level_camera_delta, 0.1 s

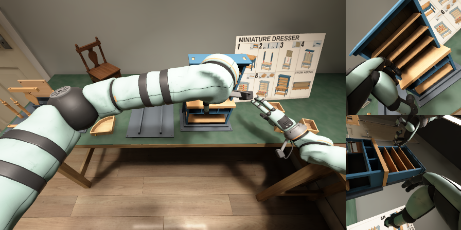R 321 396 379, -24 34 91, -62 -77 13, 70, tips 12 -2 104, 18 80 106, 3 80 105. L 100 332 339, 9 99 6, 5 6 -100, 31, tips 12 -9 91, 13 -69 92, 5 -36 62. Base. Camera 522, 0 75 66, 100 0 0

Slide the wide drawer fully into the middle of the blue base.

R552514514490491472501t500500500i500500500m500500500 L500500500500500500499t501500500i500500500m500500499 B500500500
